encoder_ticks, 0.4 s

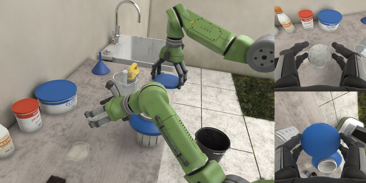R joints -23 84 -17 39 131 134 -51, 673 50 190, -1 0 -100, -91 -41 0, 97, tips 19 -55 147, 18 58 148, -18 60 147, -18 -59 147. L joints 11 2 26 96 142 84 -101, 651 371 145, 73 37 -58, 45 -89 0, 62, tips 18 39 147, 18 -39 147, -18 -43 147, -18 42 147. Torso joints 742. Camera 99 567 608, 71 -45 -54, -51 -86 6
1790,3005,1852,2487,3535,3569,1467,97,19,-55,147,18,58,148,-18,60,147,-18,-59,147,2179,2075,2348,3136,3667,3003,903,62,18,39,147,18,-39,147,-18,-43,147,-18,42,147,742

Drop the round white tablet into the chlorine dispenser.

1791,3004,1852,2490,3534,3570,1467,82,18,-10,140,21,-7,132,-15,-7,132,-15,8,131,2134,1972,2449,3271,3716,3154,722,62,18,39,147,18,-40,147,-18,-25,145,-18,27,145,742
